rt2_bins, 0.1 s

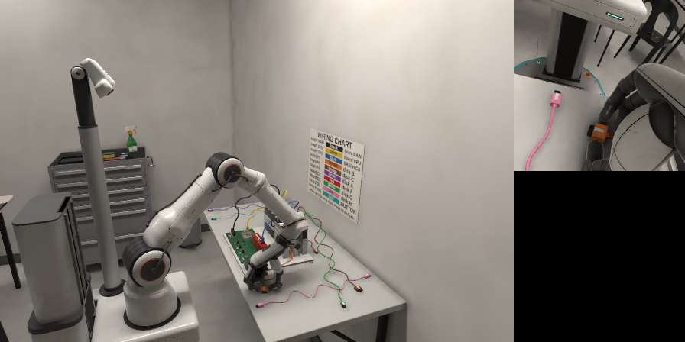R 471 93 2, -7 -23 -97, -96 28 0, 19, tips 24 38 155, 24 95 157, 9 62 105, -14 57 94, -30 55 85. Base. Camera 81 -885 814, 33 90 -29, 94 -35 -1

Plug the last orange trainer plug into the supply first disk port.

0 128 128 128 128 128 128 223 128 131 128 128 126 128 128 128 128 128 128 128 128 128 128 128 128 128
